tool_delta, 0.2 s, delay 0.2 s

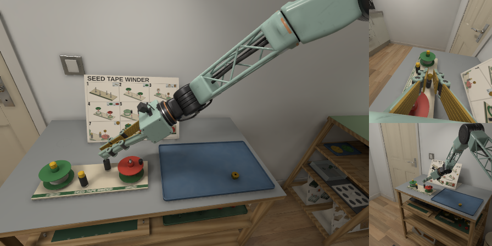R -226 448 448, -80 57 -20, -24 0 97, 17. Base. Camera 560, 6 56 83, 99 -10 0

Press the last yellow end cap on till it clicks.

R493500504500500500483 B500500500
